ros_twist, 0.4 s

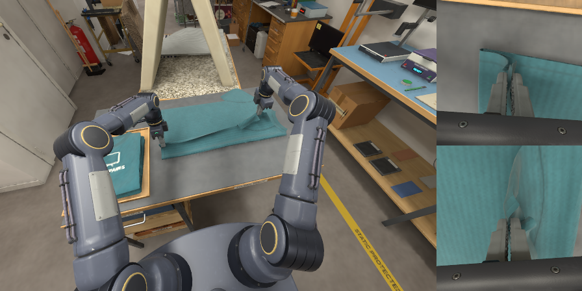R 647 -403 925, 10 0 -99, -99 0 -10, 3. L 600 111 879, -19 0 -98, 98 0 -19, 5. Base. Head -15 52. Camera 47 -20 1510, 59 -16 -79, -26 -97 0

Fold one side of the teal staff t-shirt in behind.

right_twist: {linear: {x: 0.050, y: -0.002, z: -0.070}, angular: {x: -0.01, y: -0.04, z: 0.00}}
right_gripper: {position: 0.000}
left_twist: {linear: {x: 0.024, y: -0.002, z: -0.033}, angular: {x: 0.01, y: 0.04, z: 0.00}}
left_gripper: {position: 0.007}
cmd_vel: {linear: {x: 0.000, y: 0.000}, angular: {z: 0.000}}
head: {pan: 0.00, tilt: 0.00}
